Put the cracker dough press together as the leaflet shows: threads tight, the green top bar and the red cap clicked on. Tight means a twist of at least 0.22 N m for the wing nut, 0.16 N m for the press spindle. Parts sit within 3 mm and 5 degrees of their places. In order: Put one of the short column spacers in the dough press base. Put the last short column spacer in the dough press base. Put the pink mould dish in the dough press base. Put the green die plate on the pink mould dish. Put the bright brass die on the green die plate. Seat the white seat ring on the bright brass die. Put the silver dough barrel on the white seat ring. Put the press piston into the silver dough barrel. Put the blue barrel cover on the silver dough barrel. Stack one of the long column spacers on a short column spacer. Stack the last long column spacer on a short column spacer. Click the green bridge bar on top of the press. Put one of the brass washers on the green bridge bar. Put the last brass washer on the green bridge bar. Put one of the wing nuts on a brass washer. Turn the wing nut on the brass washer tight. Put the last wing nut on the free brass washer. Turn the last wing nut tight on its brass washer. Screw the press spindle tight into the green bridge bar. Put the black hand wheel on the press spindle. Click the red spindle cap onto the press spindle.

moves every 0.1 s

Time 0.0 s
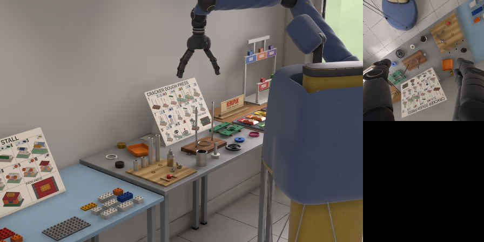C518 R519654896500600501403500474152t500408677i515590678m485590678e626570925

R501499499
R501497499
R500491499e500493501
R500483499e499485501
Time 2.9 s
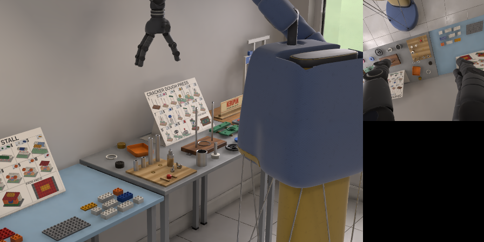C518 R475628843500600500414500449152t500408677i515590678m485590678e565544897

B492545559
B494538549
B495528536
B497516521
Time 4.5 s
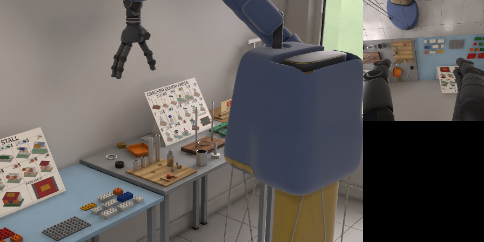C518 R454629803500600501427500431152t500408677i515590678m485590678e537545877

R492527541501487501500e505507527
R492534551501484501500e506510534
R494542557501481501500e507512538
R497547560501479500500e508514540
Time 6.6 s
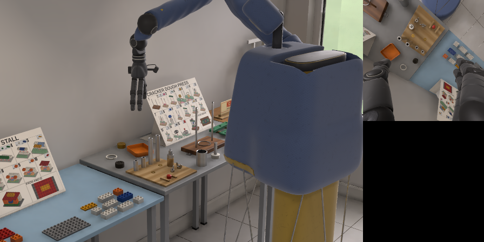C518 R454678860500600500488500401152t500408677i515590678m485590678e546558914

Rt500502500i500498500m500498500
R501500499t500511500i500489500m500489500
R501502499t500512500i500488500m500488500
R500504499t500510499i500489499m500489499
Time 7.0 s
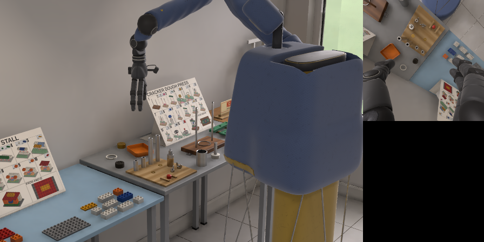C518 R454678860500600500488500401137t500419677i515579679m485579679e546559914

R499504499t500508499i500490499m500490499
R499505499500499500500t500507500i500489500m500489500
R499507498t500506500i500488500m500488500
R499508498t500506500i500488500m500488500
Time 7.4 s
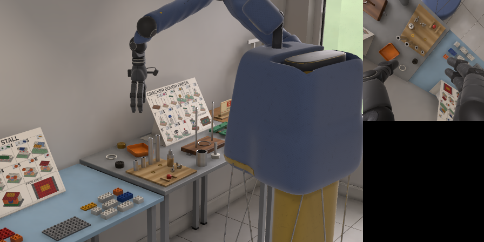C518 R453681860500600500489500401115t500428677i515565678m485565678e544560914

R499509499t500507500i500488500m500488500
R499510499500499500500t500508500i500488500m500488500
R499511499t500509500i500488500m500488500
R498512499t500509500i500488500m500488500
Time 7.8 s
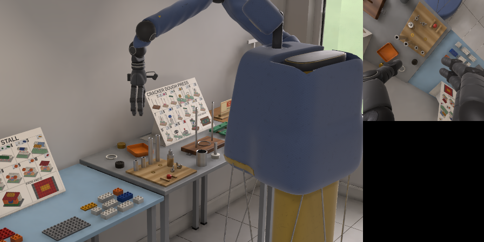C518 R453686861500600500489500401094t500436677i515553678m485553678e542563915

R498513499501499501500t500509500i500488500m500488500
R498514499t500509500i500488500m500488500e494507500
R499514499500499500500t500509500i500488500m500488500e494508500
R498515499t500511500i500488500m500488500e493510501
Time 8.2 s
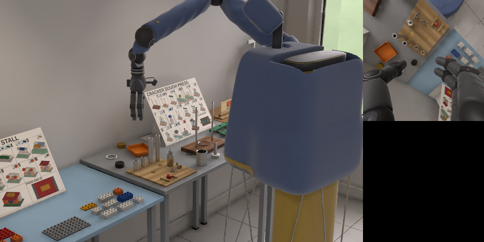C518 R452692861500600500491500400068t500447677i515538678m485538678e540566915

R498515500500499500500t500512500i500488500m500488500
R498514500t500512500i500489500m500489500
R499515499500499500500t500512500i500495500m500495500
R499515499t500512500i500496500m500496500
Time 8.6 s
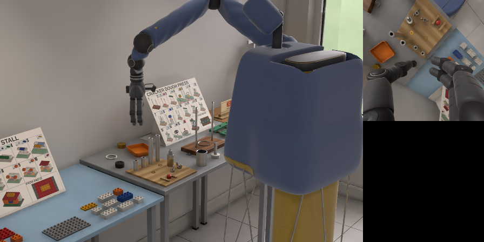C518 R451700861501600500492500400040t500463677i515526678m485526678e537571915

R498515499500499501500t500512500
R498515499t500502499i500497499m500497499
R499515499500499500500t500509497i500491498m500491498
R498515499t500502500i500499500m500499500
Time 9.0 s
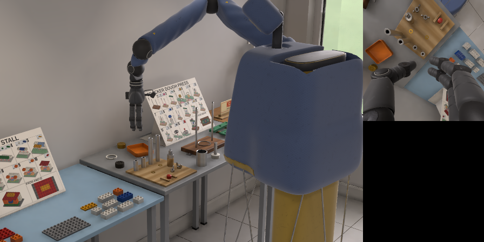C518 R450707861500600500494500400024t500473675i515520677m485520677e534575916

R498515499501499500500t500510498i500495499m500495499e493509499
R499515499t500498501i500504501m500504501e494507498
R499515500500499500500t500500501
R498515500500498501500
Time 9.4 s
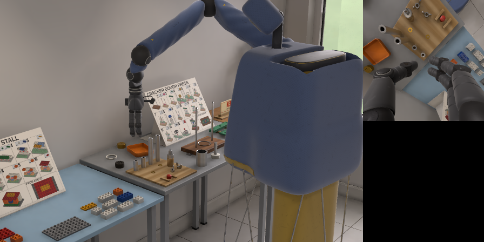C518 R449715861500600500495500400025t500475676i515522678m485522678e532579916

R498515500
R499515499500499500500
R498515499
R498515499
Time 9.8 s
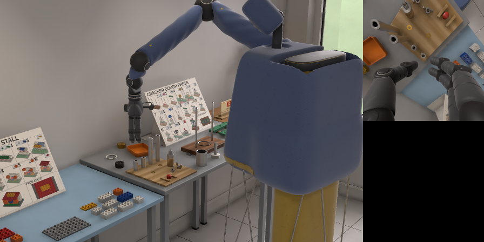C518 R448722862500600500497500400025t500475676i515523678m485523678e529584916

R498514500500499501500
R499514499
R499513499500499500500e494509498
R499512500
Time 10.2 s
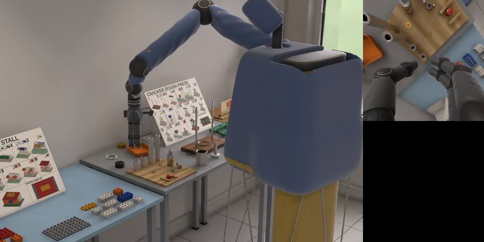C518 R447728862500600500498500400025t500475676i515523678m485523678e527588916

R499511500
R499510499
R499509499501499500500
R499507499
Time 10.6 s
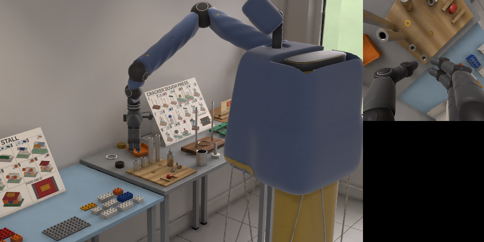C518 R446733862500600500499500400025t500475676i515523678m485523678e525591916

R499506499
R500505500
R500505500500499501500
R500504499
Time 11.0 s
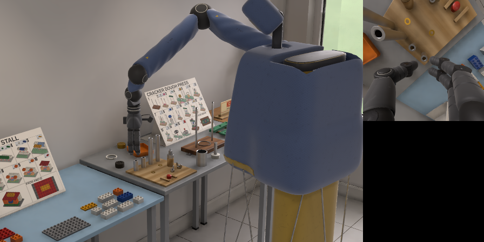C518 R446736862500600500500500400025t500475676i515523678m485523678e524593916

R500502499500500500500
R500501499
hold
hold
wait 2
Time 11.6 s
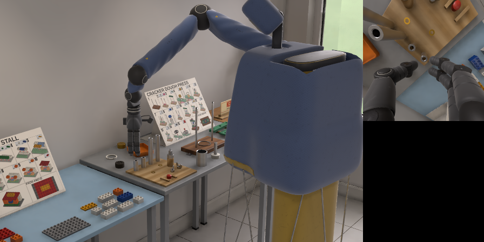C518 R446737862500600500500500400025t500475676i515523678m485523678e524594916

R501508499
R502519499e495512500
R502524499
R501522499
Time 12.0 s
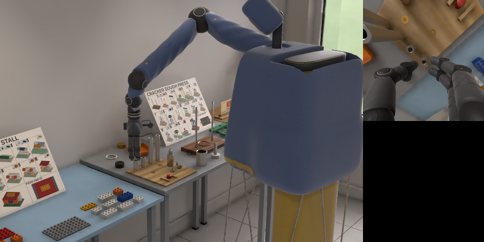C518 R446744862500600500500500400025t500475676i515523678m485523678e522598915

R501520499
R500515499
R500507499
hold
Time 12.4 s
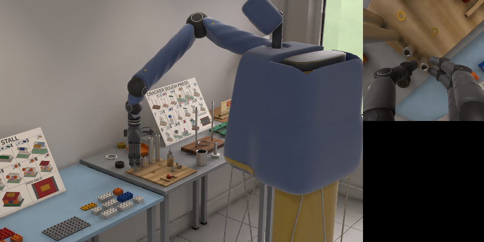C518 R446751862500600500500500400025t500475676i515523678m485523678e520604916

hold
R500499500t500504500i500496500m500496500
Rt500505500
Rt500505500i500495500m500495500
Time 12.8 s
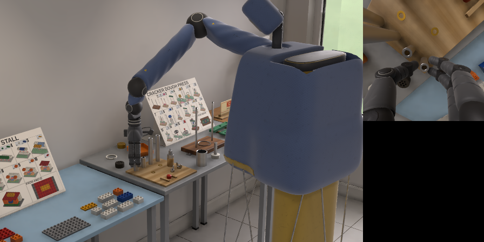C518 R446751862500600500500500400020t500478676i515521678m485521678e520604916

Rt500505500i500495500m500495500
Rt500505500i500495500m500495500
Rt500505500i500495500m500495500
Rt500501500i500499500m500499500
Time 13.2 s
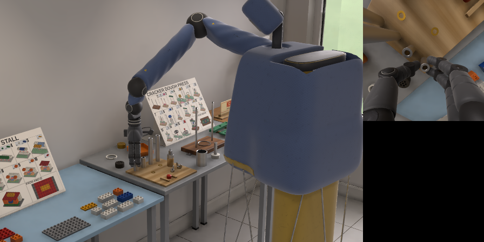C518 R446751862500600500500500400012t500482677i515517678m485516678e520604916

Rt500505498i500497499m500497499
R501500499t500509496i500493497m500494497
Rt500512494i500491496m500492496
Rt500511495
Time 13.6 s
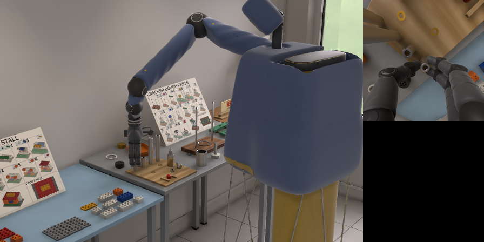C518 R446751862500600500500500400010t500483676i515516678m485515678e520604916

R500499499t500511496i500491497m500492497
hold
hold
hold
hold
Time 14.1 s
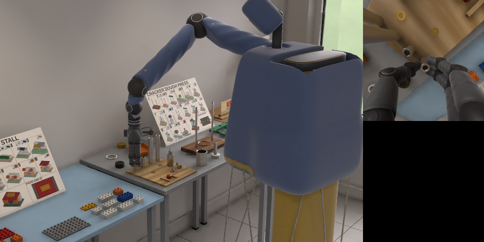C518 R446751862500600500500500400009t500484676i515516678m485515677e520604916

R500488499
R501476499
R503466500e509478501
R506460503e513473503
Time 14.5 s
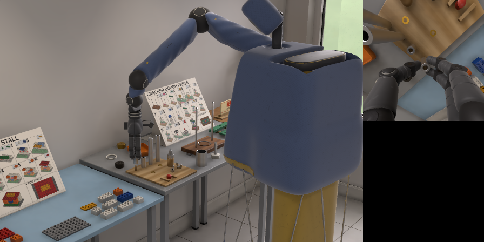C518 R447742862500600500500500400009t500484676i515516678m485515677e523597916

R514453508e521468510
R523449514e530464516
R529449521e537464521
R532453525e540468523
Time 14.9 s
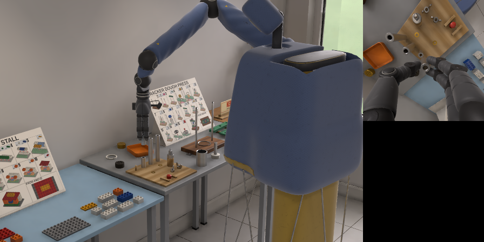C518 R457718870499600501500501400009t500484676i515516678m485515677e536581923

R535461532e543472525
R536470538e545478527
R537477544e547484529
R538482547e548487529
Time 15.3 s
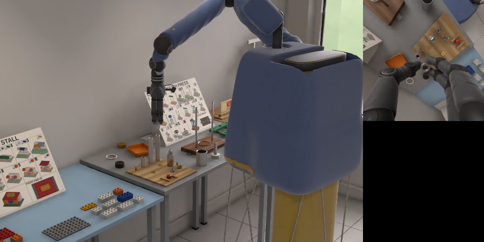C518 R473706888499600500500500400009t500484676i515516678m485515677e557570935

R539483547e549488526
R538483546e550489524
R537482547500500499500e550490521
R537482547e551491519
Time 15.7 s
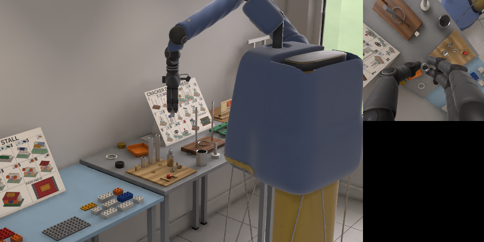C518 R490699910499600500500500400009t500484676i515516678m485515677e580565946

R538482547e551493516
R538483546e550494514
R539485545e550495512
R541487543e550497511
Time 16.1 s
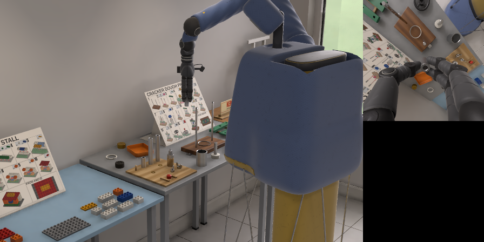C518 R508692931499600500500500400009t500484676i515516678m485515677e604561952

R544489541e551500510
R546492540
R546496536e552520517
R542498532e548523516
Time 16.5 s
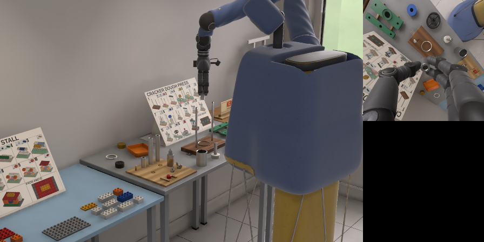C518 R528690948499600500500500400009t500484676i515516678m485515677e629565958

R533500524e534514509
R521499515e521505503
R510499506
hold
